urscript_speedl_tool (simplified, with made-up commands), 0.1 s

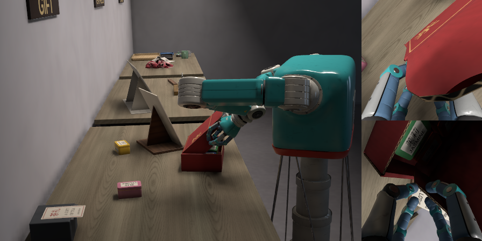R 136 536 1950, -77 64 -1, -62 -74 27, 19, tips 0 -16 124, 17 0 124, 0 16 124, -16 0 124. L 102 541 1723, -70 66 28, 19 -21 96, 12, tips 0 14 123, 12 0 122, 0 -11 122, -10 0 121. Base. Camera 665, -1 26 97, 100 3 0

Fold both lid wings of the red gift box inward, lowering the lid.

right: speedl(in_tool([-0.008, 0.000, -0.037, 0.32, -0.06, 0.05]), a=5)
right: rq_move(18)
right: set_thumb([0.000, -0.110, -0.024])
right: set_index([0.110, 0.000, -0.026])
right: set_middle([0.000, 0.104, -0.024])
right: set_ring([-0.102, 0.000, -0.024])
left: speedl(in_tool([0.000, 0.000, 0.000, 0.00, 0.00, 0.00]), a=5)
left: rq_move(236)
left: set_thumb([0.000, 0.000, 0.000])
left: set_index([0.000, 0.000, 0.000])
left: set_middle([0.000, 0.000, 0.000])
left: set_ring([0.000, 0.000, 0.000])
set_base([0.000, 0.000, 0.00])
